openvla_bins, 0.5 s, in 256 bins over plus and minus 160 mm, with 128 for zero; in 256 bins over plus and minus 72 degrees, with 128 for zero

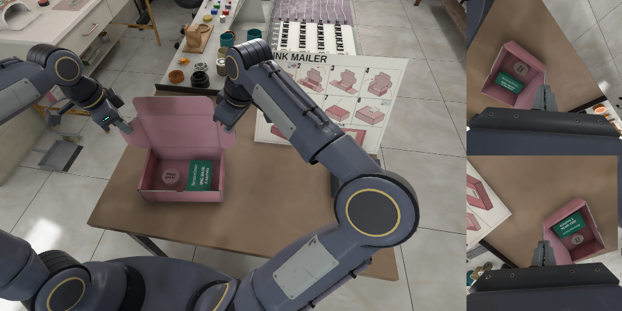R -10 -74 647, -17 43 88, -56 70 -45, 2. L -285 -73 660, 22 43 87, -55 -69 48, 2. Base. Camera 677, -3 -57 -82

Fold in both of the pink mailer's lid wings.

114 137 122 128 162 177 0 142 136 123 125 95 82 1 128 128 128
